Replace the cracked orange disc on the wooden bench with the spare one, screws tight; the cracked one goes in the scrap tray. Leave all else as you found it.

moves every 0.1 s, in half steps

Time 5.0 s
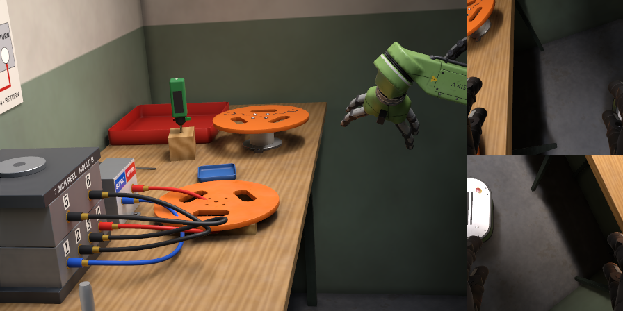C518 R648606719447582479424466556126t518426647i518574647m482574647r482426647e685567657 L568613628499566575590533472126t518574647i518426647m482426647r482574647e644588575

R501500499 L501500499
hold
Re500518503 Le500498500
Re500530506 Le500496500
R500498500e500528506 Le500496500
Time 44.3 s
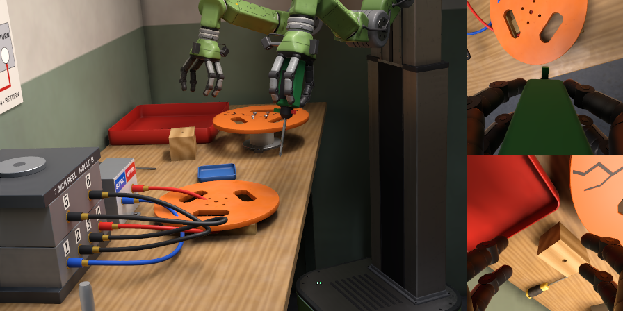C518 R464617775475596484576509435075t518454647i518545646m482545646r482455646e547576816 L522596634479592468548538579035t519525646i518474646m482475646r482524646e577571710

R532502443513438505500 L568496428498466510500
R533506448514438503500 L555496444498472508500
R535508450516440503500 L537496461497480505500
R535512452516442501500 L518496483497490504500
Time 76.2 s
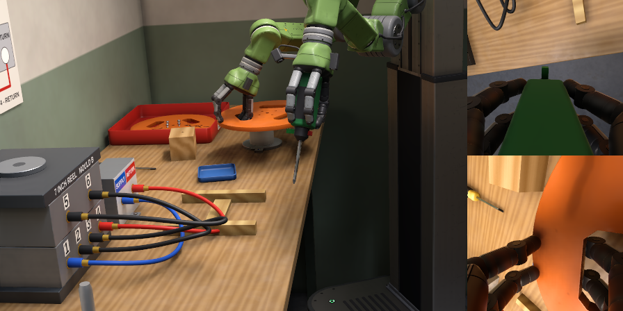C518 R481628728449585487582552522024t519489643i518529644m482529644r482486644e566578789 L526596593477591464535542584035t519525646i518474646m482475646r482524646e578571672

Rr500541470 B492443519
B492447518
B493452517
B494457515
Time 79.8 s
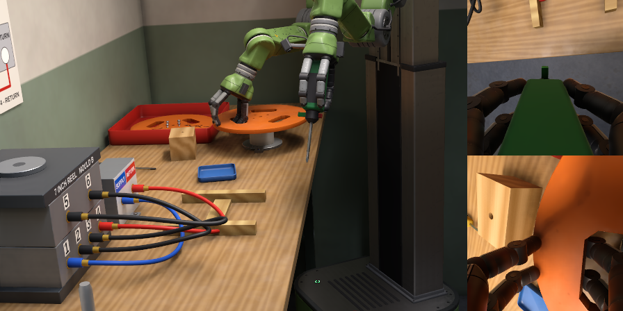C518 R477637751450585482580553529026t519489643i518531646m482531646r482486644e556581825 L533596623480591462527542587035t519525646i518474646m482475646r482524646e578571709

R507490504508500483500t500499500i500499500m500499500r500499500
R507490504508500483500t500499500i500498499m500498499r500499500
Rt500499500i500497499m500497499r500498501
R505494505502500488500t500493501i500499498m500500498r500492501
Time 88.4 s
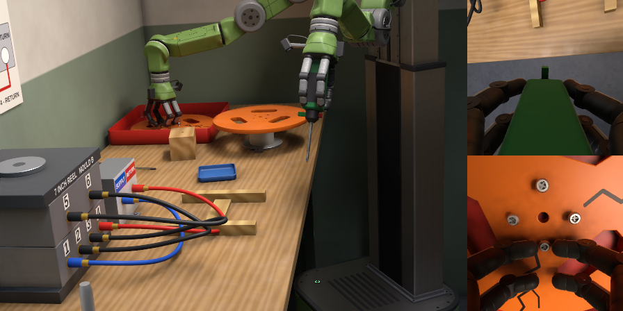C518 R429654815497600496576500435010t519487631i518513631m482513631r482487631e505570821 L533596623480591462527542587035t519525646i518474646m482475646r482524646e578571709

Rt500504500i500495500m500495500r500505500 Li502549471m502548472r502453471
Rt500503500i500495500m500495500r500505500 Li502549471m502548471r502453471
Rt500498500i500500499m500495500r500505500 Li502549471m502548471r502453471
Ri500500499m500495500r500505500 Li502549471m502548471r502453471
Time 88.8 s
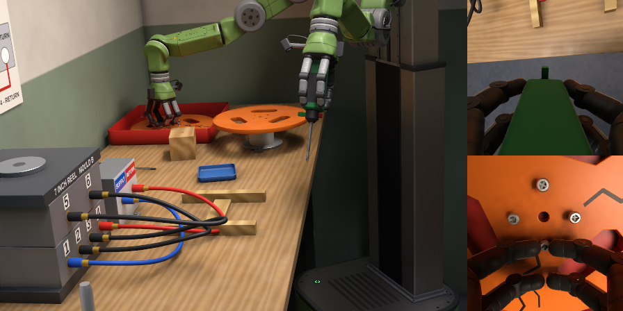C518 R429654815497600496576500435007t519488631i518511631m482508631r482492631e505570821 L533596623480591462527542587035t519525646i518474646m482475646r482524646e578571709

Rt500501499i500497499m500499499r500501499 Li502549471m502548472r502453471
Rt500504498i500494497m500497497r500503497 Li502549471m502548472r502453471
Rt500505498i500493498m500496497r500504497 Li502549471m502548471r502453471
Ri500494497 Li502549471m502548471r502453471
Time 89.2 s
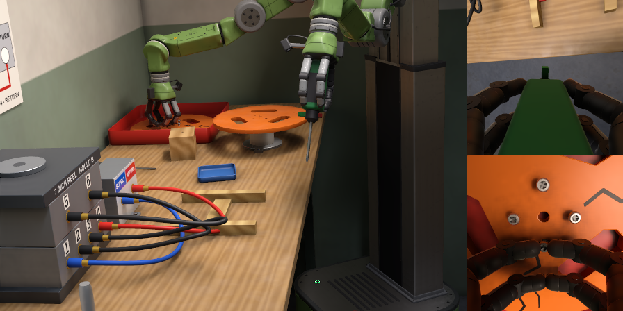C518 R429654815497600496576500435005t519489631i518510631m482506629r482494630e505570821 L533596623480591462527542587035t519525646i518474646m482475646r482524646e578571709

Ri500494497r500504498 Li502549471m502548471r502453471
Rt500505498i500493497m500496498 Li502549471m502548472r502453471
Li502549471m502548472r502453471
Li502549471m502548471r502453471
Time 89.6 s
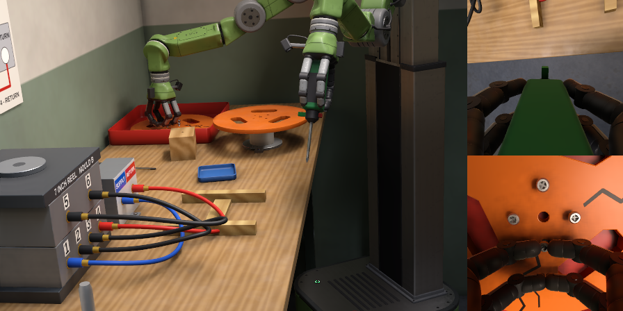C518 R429654815497600496576500435005t519489631i518510631m482506629r482494630e505570821 L533596623480591462527542587035t519525646i518474646m482475646r482524646e578571709

Li502549471m502548471r502453471
R502492500 Li502549471m502548471r502453471
R502484500 Li502549471m502548471r502453471
R500478502 Li502549471m502548471r502453471
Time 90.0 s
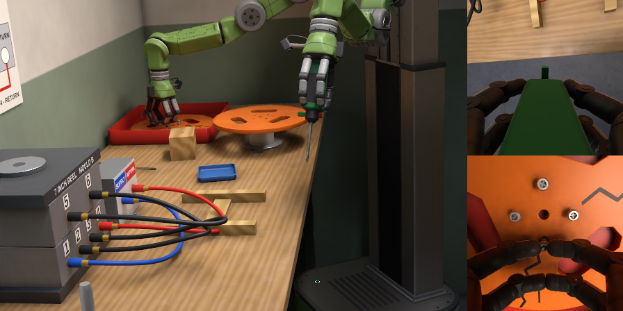C518 R429652815497600496576500435004t519489631i518510631m482506629r482494630e505570821 L533596623480591462527542587035t519525646i518474646m482475646r482524646e578571709

R502478502t500503497m500497498 Li502549471m502548471r502453471
R504466501t500502498i500496497m500499499r500501499 Li502549471m502548471r502453471
R507454495498496500500 Li502549471m502548471r502453471
R523436480500484500500m500499500 Li502549471m502548471r502453471
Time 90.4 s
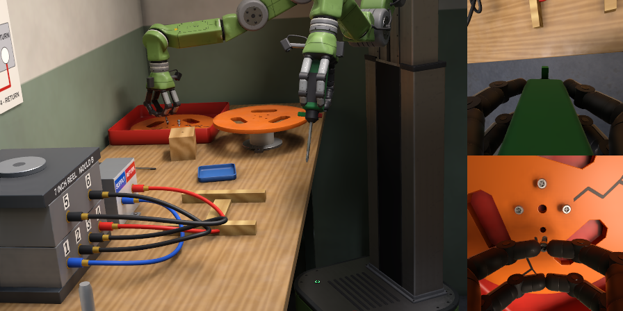C518 R429644814496600495577500437004t519489631i518509631m482507629r482493630e507569821 L533596623481591462527542587035t519525646i518474646m482475646r482524646e578571709

R538426463500474500500 Li502549471m502548471r502453471
R551428453500468498500i500495498m500498499r500503499 Li502549471m502548471r502453471
R556436446500464498500t500504498i500495497m500497498 Li502549471m503548471r502453471
R561454445500462498500i500494497r500504498 Li503549471m503548471r502453471
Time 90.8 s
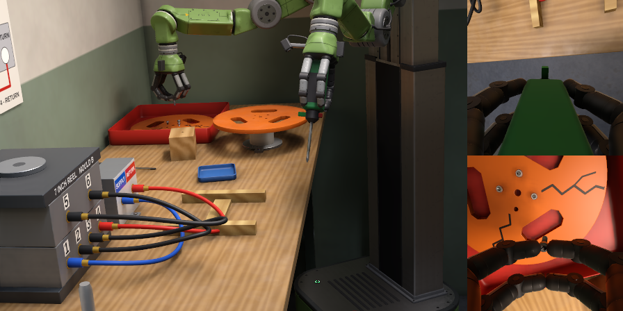C518 R440629804497600495590501457004t519489631i518510631m482506629r482494630e517568819 L533596623480591462527542587035t519525646i518474646m482475646r482524646e578571709

R561470445500462498500m500496498 Li503549471m503548471r502453471
R565486444500462498500i500493496 Li503549471m503548471r503453471
R567496445500462498500r500504498 Li503549471m503548471r503453471
R573500446500464498500 Li503549471m503548471r503453471
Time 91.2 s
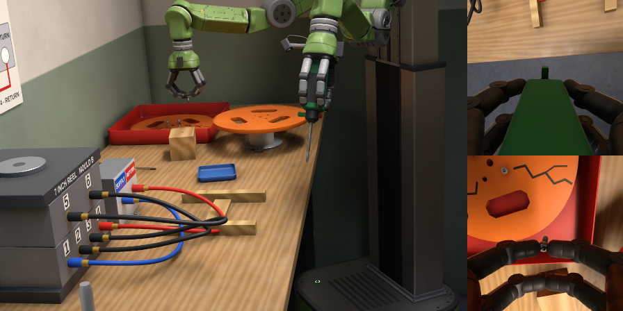C518 R453626792499600496599500483004t519489631i518509630m482506629r482494629e527569816 L533596623481591462527542587035t519525646i518474646m482475646r482524646e578571709

R574498448500464498500 Li503549471m503548471r503453471
R578500449498464498500 Li503549471m503548471r503453471
R582500448498464498500 Li503549471m503548471r503453471
R584500450498462500500 Li503549471m503548471r503453471
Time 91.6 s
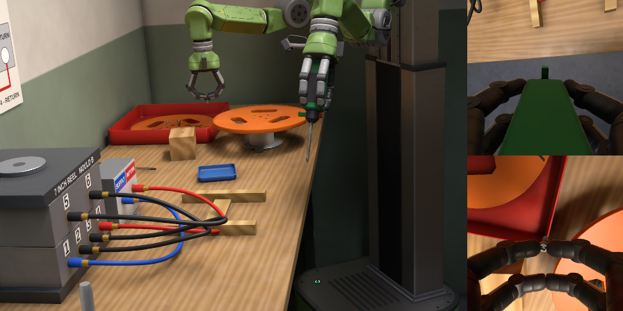C518 R470626780500600496599500510004t519489631i518509630m482506629r482494629e538570816 L533596623481591462527542587035t519525646i518474646m482475646r482524646e578571709

R588500453498462500500 Li503549471m503548471r503453471
R589502457498464498500 Li503549471m503548471r503453471
R591502458498464498500 Li503549471m503548471r503453471
R592502462498464498500 Li503549471m503548471r503453471
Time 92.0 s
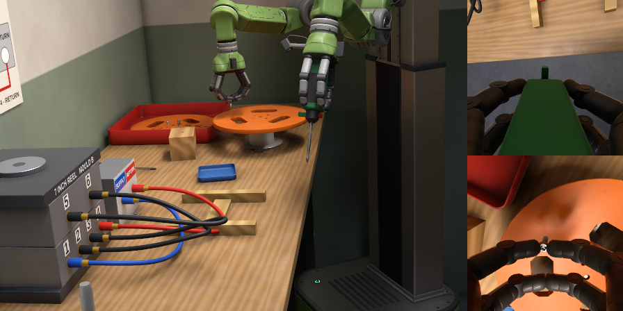C518 R489627770502600496593500537004t519489631i518509630m482506629r482494629e548570819 L533596623480591462527542587035t519525646i518474646m482475646r482524646e578571709

R591502466498466498500 Li503549471m503548471r503453471
R580502472498468498500 Li503549471m503548471r503453471
R564504477498474500500 Li503549471m503548471r503453471
R539514488498484500500 Li503549471m503548471r503453471
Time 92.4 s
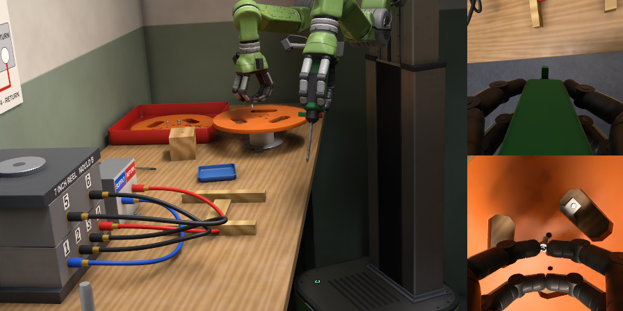C518 R505628764502600496583500556004t519489631i518509630m482506629r482494629e554570823 L533596623480591462527542587035t519525646i518474646m482475646r482524646e578571709

R517526497i500495497r500503498 Li503549471m503548471r503453471
R504518501m500498499r500502499 Li503549471m503548471r503453471
Rt499503498i500497498m500499499r500501499 Li503549471m503548471r503453471
R502500502 Li503549471m503548471r503453471
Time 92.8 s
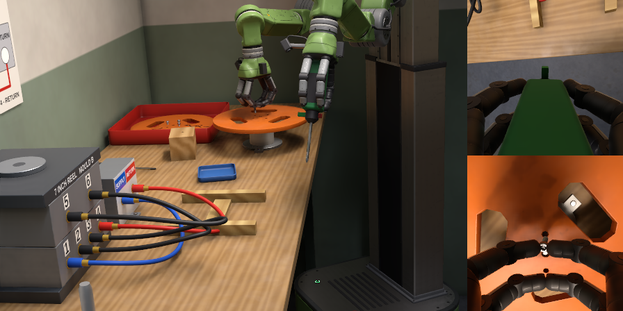C518 R505631763503600496582500557004t518489631i518509630m482507629r482493630e555572823 L533596623480591462527542587035t519525646i518474646m482475646r482524646e578571709

Li503549471m503548471r503453471
Li503549471m503548471r503453471
Li503549471m503548471r503453471
R501498504 Li503549471m503548471r503453471
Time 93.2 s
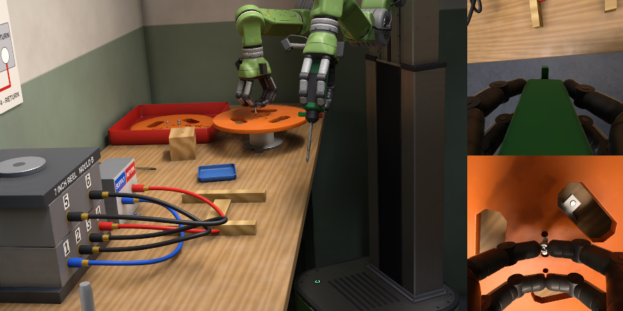C518 R506631763503600496582500557005t518489631i518510631m482507629r482493629e555572823 L533596623480591462527542587035t519525646i518474646m482475646r482524646e578571709

Re498478498 Li503549471m503548471r503453471
Re498478498 Li503549471m503548471r503453471
Li503549471m503548471r503453471
Li503549471m503548471r503453471
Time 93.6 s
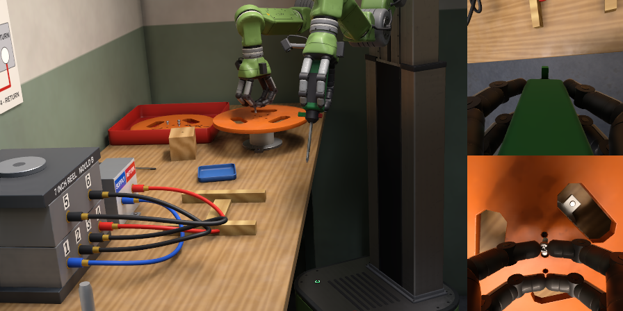C518 R506631764503600496582500557005t518489631i518510631m482507629r482493629e555570824 L533596623480591462527542587035t519525646i518474646m482475646r482524646e578571709

Li503549471m503548471r503453471
R499500504500500502500 Li503549471m503548471r503453471
R499504506499500506500 Li503549471m503548471r503453471
R501504506498500508500 Li503549471m503548471r503453471
R501502504 Li503549471m503548471r503453471
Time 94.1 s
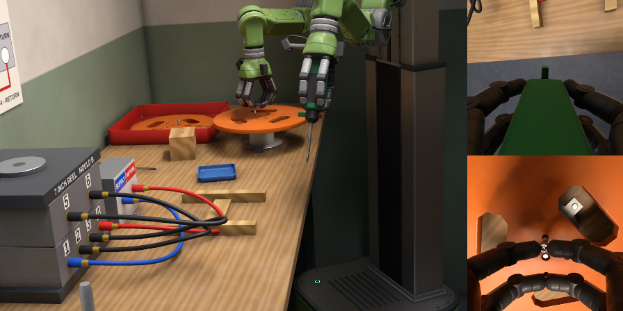C518 R505631764499600495582503557005t518489631i518510631m482507629r482493629e556570825 L533596623480591462527542587035t519525646i518474646m482475646r482524646e578571709

Li503549471m503548471r503453471
Li503549471m503548471r503453471
Lt499465483i503549471m503548471r503453471
Li503549471m503548471r503453471
Li503549471m503548471r503453471
R502500502 Li503549471m503548471r503453471
R502504502 Li503549471m503548471r503453471
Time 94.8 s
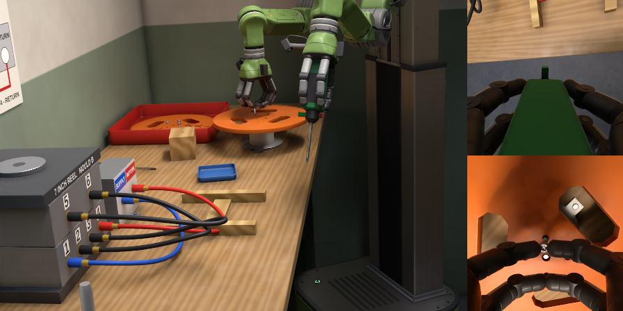C518 R505632764499600495582503557005t518489631i518510631m482507629r482493629e556570825 L533596623480591462527542587035t519525646i518474646m482475646r482524646e578571709

R502508502 Li503549471m503548471r503453471
R502510502 Li503549471m503548471r503453471
R502506502 Li503549471m503548471r503453471
Li503549471m503548471r503453471
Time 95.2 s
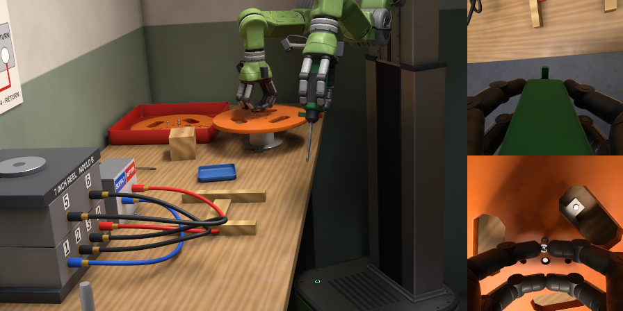C518 R505634764499600495582503557005t518489631i518510631m482507629r482493629e556571825 L533596623480591462527542587035t519525646i518474646m482475646r482524646e578571709

Li503549471m503548471r503453471
Ri499496499m500499500 Li503549471m503548471r503453471
R502500502i499496499 Li503549471m503548471r503453471
R502506502i499496498 Li503549471m503548471r503453471
R502512502t500502499i499497498r500501500 Li503549471m503548471r503453471
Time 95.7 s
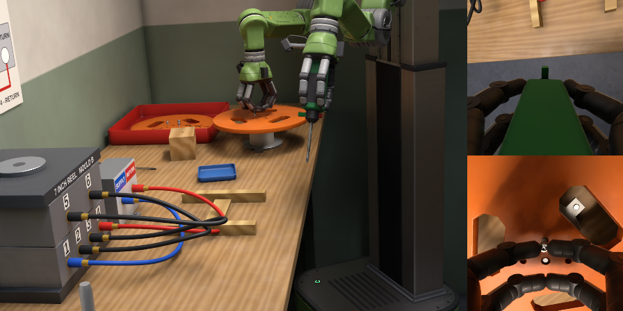C518 R505634764499600495582503557004t518489631i518510631m482507630r482493629e556571825 L533596623480591462527542587035t519525646i518474646m482475646r482524646e578571709

R500510502t500501500i500499499 Li503549471m503548471r503453471
Rt500499500i500501500m500501500r500499500 Li503549471m503548471r503453471
Rt500498500i500502500r500499500 Li503549471m503548471r503453471
Rt500497500i500502500m500502500r500498500 Li503549471m503548471r503453471
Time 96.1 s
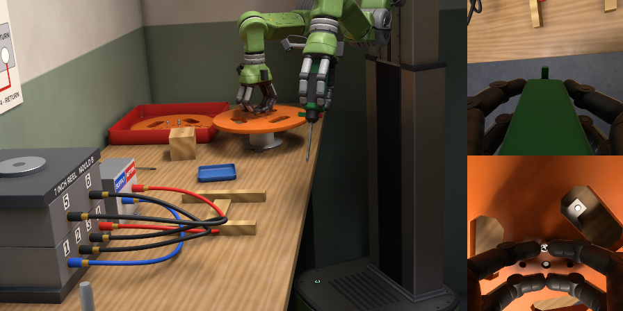C518 R505635764499600495582503557006t518488631i518511631m482508630r482492630e556572825 L533596623480591462527542587035t519525646i518474646m482475646r482524646e578571709

Rt500496500i500503500m500505500r500495500 Li503549471m503548471r503453471
Rt500496500i500505500m500507501r500493501 Li503549471m503548471r503453471
Rm500507501r500493501 Li503549471m503548471r503453471
Li503549471m503548471r503453471
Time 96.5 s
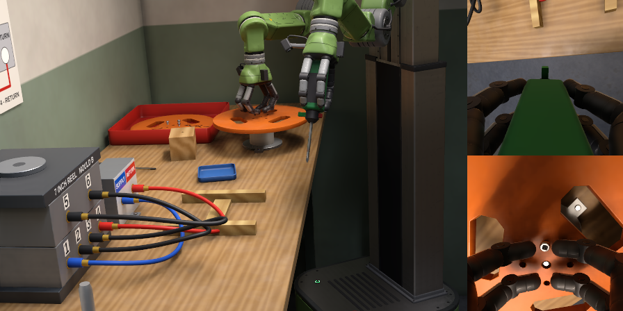C518 R505635764499600495582503557015t518484631i518515631m482514630r482487630e556572825 L533596623480591462527542587035t519525646i518474646m482475646r482524646e578571709

Li503549471m503548471r503453471
Li503549471m503548471r503453471
Li503549471m503548471r503453471
Li503549471m503548471r503453471
Li503549471m503548471r503453471
Li503549471m503548471r503453471
R502496502 Li503549471m503548471r503453471
R498482500 Li503549471m503548471r503453471
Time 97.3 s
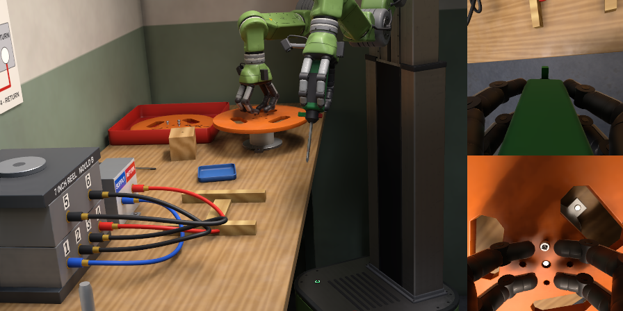C518 R505635764499600495582503557017t518483631i518516631m482516631r482484631e556572825 L533596623480591462527542587035t519525646i518474646m482475646r482524646e578571709

R491470494 Li503549471m503548471r503453471
R467476473498502502500 Li503549471m503548471r503453471
R442488457497506504500 Li503549471m503548471r503453471
R419494475492516507500 Li503549471m503548471r503453471
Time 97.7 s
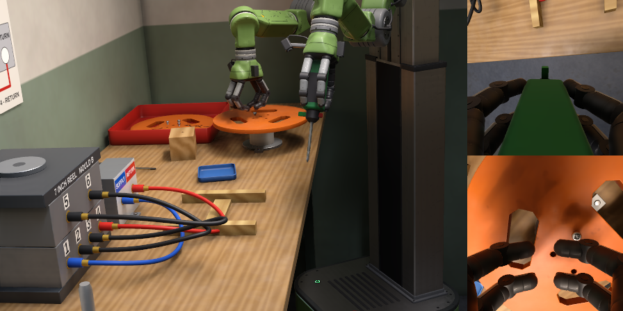C518 R496631757497600494584505554017t518483631i518516631m482516631r482484631e551571819 L533596623480591462527542587035t519525646i518474646m482475646r482524646e578571709

R409492507489526512500e477502485 Li503549471m503548471r503453471
R409490534487532514500e489502502 Li503549471m503548471r503453471
R412486547487534516500 Li503549471m503548471r503453471
R413486553488534518500 Li503549471m503548471r503453471
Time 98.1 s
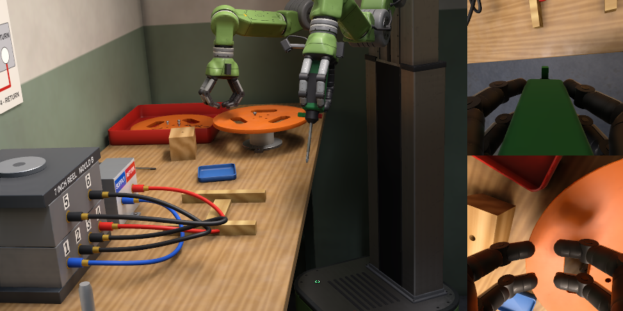C518 R476629764486598487593518532017t518483631i518516631m482516631r482484631e547572817 L533596623480591462527542587035t519525646i518474646m482475646r482524646e578571709

R413488555490534518500 Li503549471m503548471r503453471
R414494560490534516500 Li503549471m503548471r503453471
R415498566491536514500 Li503549471m503548471r503453471
R417500573491536512500 Li503549471m503548471r503453471
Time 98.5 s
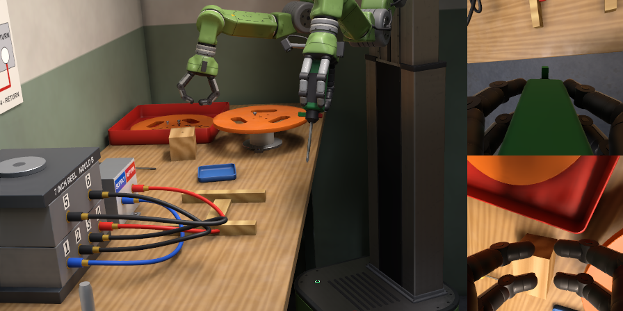C518 R457628776472595485596529506017t518483631i518516631m482516631r482484631e544574818 L533596623480591462527542587035t519525646i518474646m482475646r482524646e578571709

R422500578492536511500 Li503549471m503548471r503453471
R429498583494538507500 Li503549471m503548471r503453471
R434498588495538503500 Li503549471m503548471r503453471
R441500588496538497500 Li503549471m503548471r503453471
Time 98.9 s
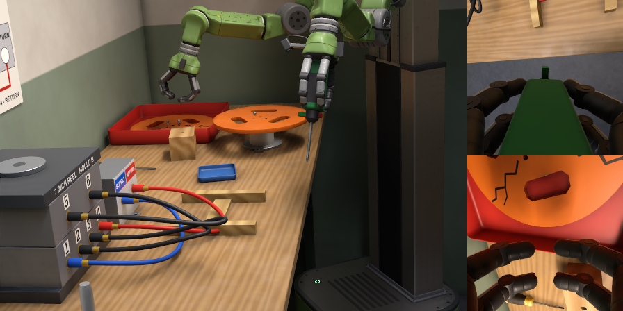C518 R441628794466593489593531479017t518483631i518516631m482516631r482484631e539575819 L533596623480591462527542587035t519525646i518474646m482475646r482524646e578571709

R449504585498538491500 Li503549471m503548471r503453471
R456514581497536487500 Li503549471m503548471r503453471
R464530576497534483500 Li503549471m503548471r503453471
R471546572498532479500 Li503549471m503548471r503453471
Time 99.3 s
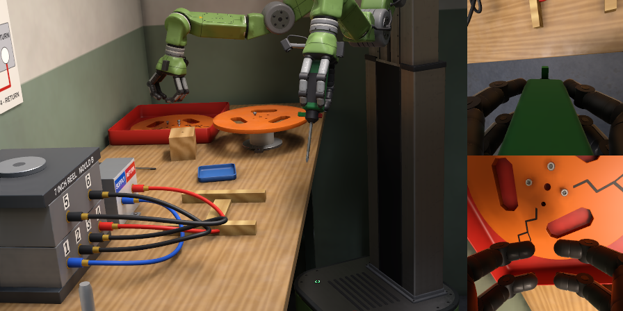C518 R432633811475597495587520454017t518483631i518516631m482516631r482484631e527573821 L533596623480591462527542587035t519525646i518474646m482475646r482524646e578571709

R476556564499528477500 Li503549471m503548471r503453471
R480562557497526475500 Li503549471m503548471r503453471
R483562552497524475500 Li503549471m503548471r503453471
R487550540498520479500 Li503549471m503548471r503453471
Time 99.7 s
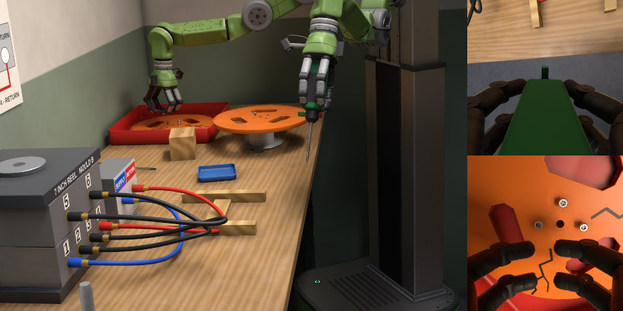C518 R428646822492600496579503439017t518483631i518516631m482516631r482484631e511570824 L533596623480591462527542587035t519525646i518474646m482475646r482524646e578571709

R492534527499514485500 Li503549471m503548471r503453471
R497516514 Li503549471m503548471r503453471
Li503549471m503548471r503453471
Li503549471m503548471r503453471
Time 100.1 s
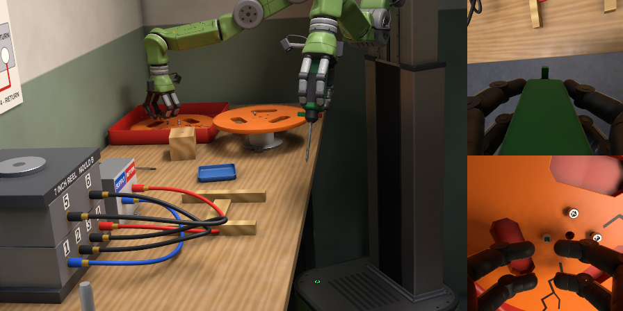C518 R428650825497600496576500435017t518483631i518516631m482516631r482484631e505568826 L533596623480591462527542587035t519525646i518474646m482475646r482524646e578571709

R504498501500500500500 Li503549471m503548471r503453471
R502498500 Li503549471m503548471r503453471
Li503549471m503548471r503453471
Li503549471m503548471r503453471
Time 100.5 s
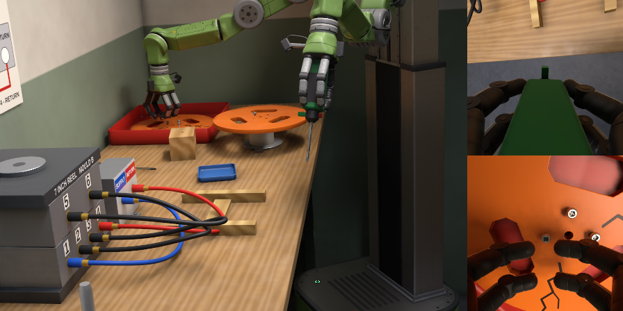C518 R428650825497600496576500435017t518483631i518516631m482516631r482484631e505568825 L533596623480591462527542587035t519525646i518474646m482475646r482524646e578571709

Li503549471m503548471r503453471
Li503549471m503548471r503453471
R504498499 Li503549471m503548471r503453471
Li503549471m503548471r503453471
Li503549471m503548471r503453471
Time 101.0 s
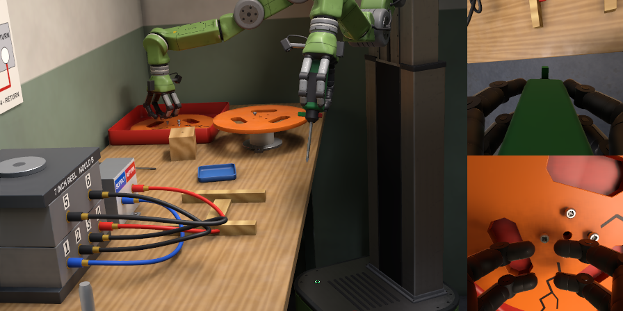C518 R428650825497600496576500435017t518483631i518516631m482516631r482484631e505568825 L533596623480591462527542587035t519525646i518474646m482475646r482524646e578571709

R500498502 Li503549471m503548471r503453471
Li503549471m503548471r503453471
R502504502 Li503549471m503548471r503453471
R504512501 Li503549471m503548471r503453471
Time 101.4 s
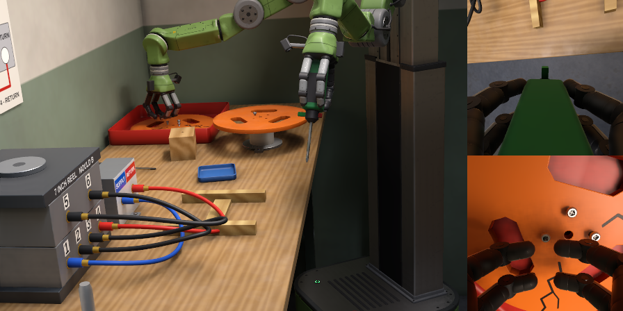C518 R428650825497600496576500435017t518483631i518516631m482516631r482484631e505568825 L533596623480591462527542587035t519525646i518474646m482475646r482524646e578571709

R504516501 Li503549471m503548471r503453471
R504518501 Li503549471m503548471r503453471
R502512502502500502500 Li503549471m503548471r503453471
Li503549471m503548471r503453471
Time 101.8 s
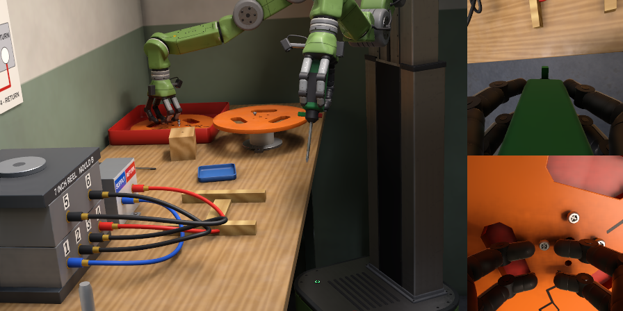C518 R428654825497600496576500435017t518483631i518516631m482516631r482484631e504569825 L533596623480591462527542587035t519525646i518474646m482475646r482524646e578571709

Li503549471m503548471r503453471
R502498500 Li503549471m503548471r503453471
Rt501506500i500494500m500495500r500505500 Li503549471m503548471r503453471
Li503549471m503548471r503453471
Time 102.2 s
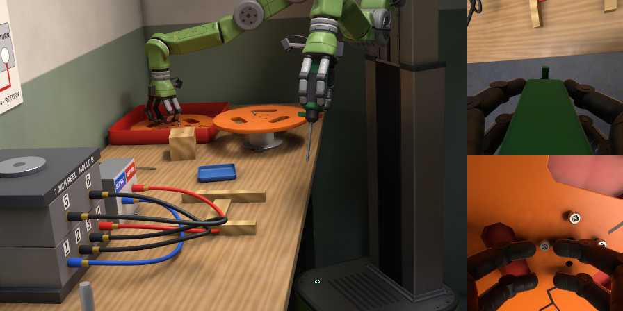C518 R428654825496600496576501435012t518486631i518514631m482514631r482486631e505569825 L533596623480591462527542587035t519525646i518474646m482475646r482524646e578571709

Rm500495500r500505500 Li503549471m503548471r503453471
Rt500504500i500494500m500495500r500506500 Li503549471m503548471r503453471
Rt500499500i500499499m500495500r500505500 Li503549471m503548471r503453471
Rm500495500r500506500 Li503549471m503548471r503453471
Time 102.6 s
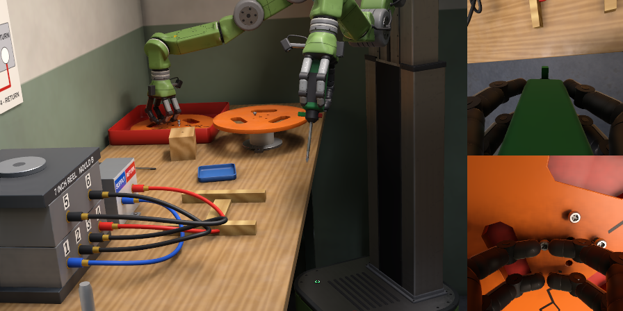C518 R428653825496600496576501435006t519488632i518511632m482508631r482492631e505569825 L533596623480591462527542587035t519525646i518474646m482475646r482524646e578571709

Rt500501498i500497498m500499499r500501499 Li503549471m503548471r503453471
Rt500504498i500495498m500497498r500503498 Li503549471m503548471r503453471
Rt500505498i500493497m500496497r500504497 Li503549471m503548471r503453471
Rr500504497 Li503549471m503548471r503453471
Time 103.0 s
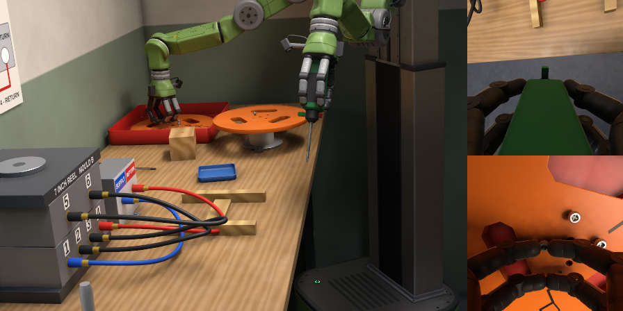C518 R428654825496600496576501435005t519489631i518510631m482507630r482494630e505569825 L533596623480591462527542587035t519525646i518474646m482475646r482524646e578571709

Ri500492496m500495497r500505497 Li503549471m503548471r503453471
Li503549471m503548471r503453471
Li503549471m503548471r503453471
Li503549471m503548471r503453471
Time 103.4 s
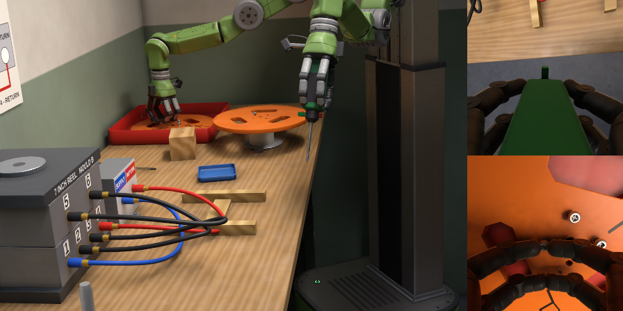C518 R428653825496600496576501435005t519489631i518510631m482506629r482494630e505569825 L533596623480591462527542587035t519525646i518474646m482475646r482524646e578571709

Li503549471m503548471r503453471
R502496500 Li503549471m503548471r503453471
R502488500e496488499 Li503549471m503548471r503453471e498500498
R500480502e496488499 Li503549471m503548471r503453471
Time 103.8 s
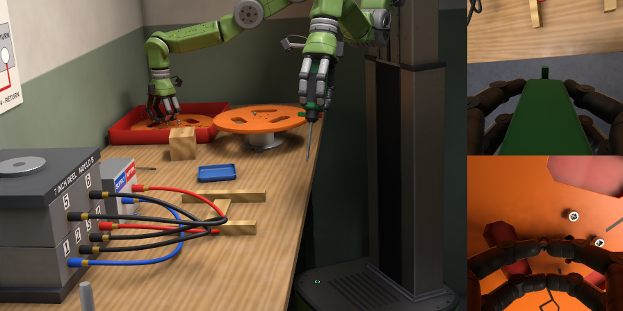C518 R428652825496600496576501435004t519489631i518509631m482506629r482494630e505568825 L533596623480591462527542587035t519525646i518474646m482475646r482524646e578571709

R502478502 Li503549471m503548471r503453471
R502472500 Li503549471m503548471r503453471
R504462499500498500500 Li503549471m503548471r503453471
R509444486500490500500 Li503549471m503548471r503453471
